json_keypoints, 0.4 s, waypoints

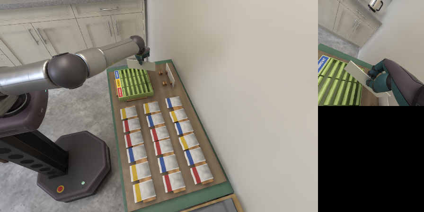R 639 234 166, 7 2 -100, 31 95 4, 0, tips 16 40 124, 24 53 125, 7 51 126, -10 42 56, -22 41 51. Base. Camera 519 -515 808, 18 54 -82, 96 -26 3
{"arm": {"points": [630.4, 232.2, 285.7, 635.4, 225.0, 165.6, 641.6, 244.0, 166.4], "thumb": [16.2, 39.8, 124.4], "index": [23.9, 53.3, 124.9], "middle": [6.7, 51.2, 125.6], "ring": [-9.8, 42.2, 56.2], "little": [-21.8, 41.2, 51.1]}, "base": [0.0, 0.0, 0.000]}

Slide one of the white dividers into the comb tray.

{"arm": {"points": [577.7, 240.2, 252.8, 585.3, 235.6, 132.7, 585.8, 255.7, 133.6], "thumb": [17.4, 62.8, 114.7], "index": [21.3, 44.6, 121.2], "middle": [4.7, 38.2, 117.6], "ring": [-10.3, 42.7, 55.7], "little": [-21.6, 41.7, 51.0]}, "base": [-0.2, 0.0, 0.000]}
